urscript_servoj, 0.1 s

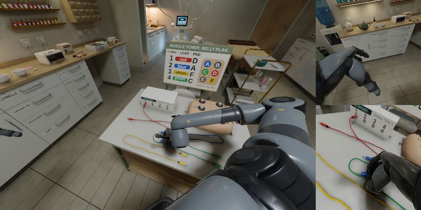R joints 27 85 -56 134 -149 64 -63, 400 -223 -2, 8 30 -95, 78 -62 -13, 1, tips 18 31 107, 24 52 108, 6 44 70, -13 40 61. L joints 43 105 -39 111 -112 55 -85, 579 365 267, 40 -27 -88, -64 -77 -6, 71, tips 17 13 122, 29 -105 124, 6 -44 75, -13 -40 67. Torso joints 573. Base. Head -27 42. Camera 122 -37 594, 66 -34 -67, -45 -89 0
servoj([0.4634, 1.4808, -0.9716, 2.3340, -2.6092, 1.1251, -1.0942]) # right
rq_move(252) # right
set_thumb([0.018, 0.031, 0.107]) # right
set_index([0.024, 0.052, 0.108]) # right
set_middle([0.006, 0.044, 0.070]) # right
set_ring([-0.013, 0.040, 0.061]) # right
servoj([0.7590, 1.8342, -0.6728, 1.9447, -1.9488, 0.9680, -1.4828]) # left
rq_move(67) # left
set_thumb([0.017, 0.013, 0.122]) # left
set_index([0.029, -0.105, 0.124]) # left
set_middle([0.006, -0.044, 0.075]) # left
set_ring([-0.013, -0.040, 0.067]) # left
set_torso([0.573])
set_base([0.000, 0.000, 0.0000])
set_head([-0.4718, 0.7330])

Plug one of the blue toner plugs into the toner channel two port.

servoj([0.4631, 1.4778, -0.9738, 2.3280, -2.6142, 1.1261, -1.0956]) # right
rq_move(255) # right
set_thumb([0.019, 0.041, 0.104]) # right
set_index([0.023, 0.044, 0.104]) # right
set_middle([0.006, 0.044, 0.067]) # right
set_ring([-0.013, 0.040, 0.059]) # right
servoj([0.7623, 1.8247, -0.6719, 1.9403, -1.9528, 0.9761, -1.4851]) # left
rq_move(66) # left
set_index([0.029, -0.105, 0.123]) # left
set_base([0.000, 0.000, -0.0003])
set_head([-0.4696, 0.7338])
